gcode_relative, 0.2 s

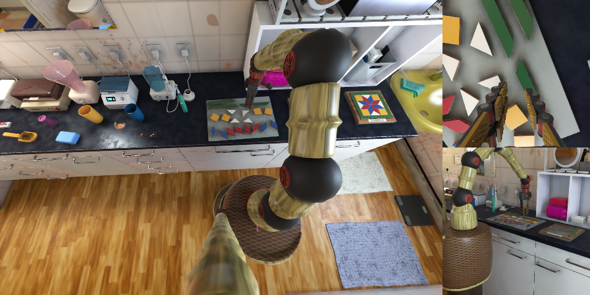R 627 79 65, 0 0 -100, 98 -22 0, 29. Camera 34 198 812, 36 3 -93, 9 -100 0

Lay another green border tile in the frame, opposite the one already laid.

G91 G1 X-1.1 Y46.4 Z-2.6 A0.0 B0.1 C6.4 S28.6
